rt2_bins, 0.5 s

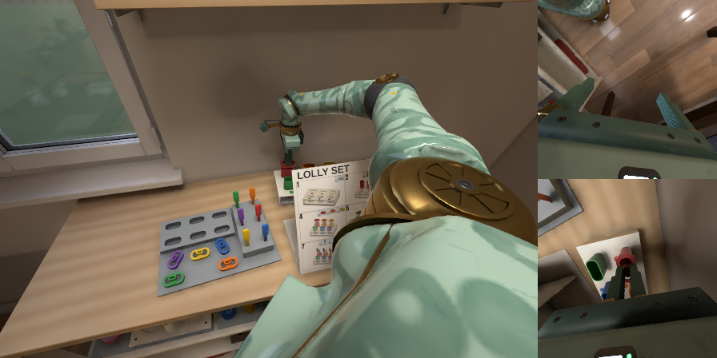R 411 -615 930, 0 0 -100, 68 -74 0, 11. L 323 430 799, 0 0 -100, 0 100 0, 110. Base. Head -54 43. Camera 103 -67 1415, 43 -60 -68, -81 -58 0

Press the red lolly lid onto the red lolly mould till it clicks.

0 128 129 110 128 128 128 255 128 128 128 128 128 128 0 128 128 128 128 128
